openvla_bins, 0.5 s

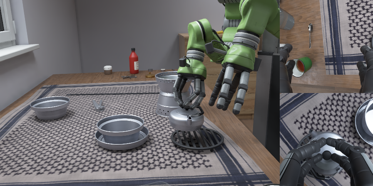R 153 37 950, -21 97 -9, -82 -12 56, 0, tips 18 -6 146, 18 7 146, -18 16 146, -18 -16 147. L 206 29 707, -33 94 4, 12 0 99, 126, tips 18 74 147, 18 -74 147, -18 -74 147, -18 74 147. Camera 438, -4 -96 -27

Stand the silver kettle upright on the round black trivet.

153 138 127 128 118 124 0 128 128 128 128 128 128 128 128 128 128 128 128 128 128 128 128 128 128 255 128 128 128 128 128 128 128 128 128 128 128 128
